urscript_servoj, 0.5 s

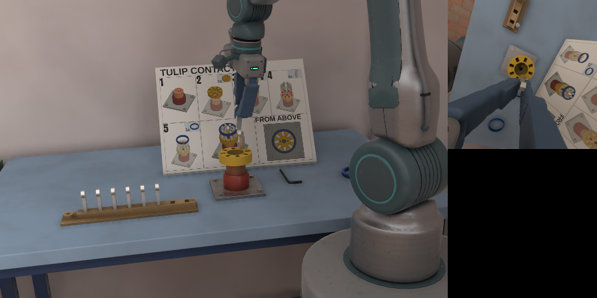R joints -25 2 116 1 54 107, 427 189 191, 11 7 -99, 99 11 12, 7. Torso joints 69. Camera -712 408 491, 94 -14 -32, -16 -99 -4
servoj([-0.4345, 0.0403, 2.0199, 0.0235, 0.9462, 1.8762])
rq_move(236)
set_torso([0.069])

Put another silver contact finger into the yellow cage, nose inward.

servoj([-0.3965, 0.1600, 2.0144, 0.0048, 0.9655, 1.9995])
rq_move(255)
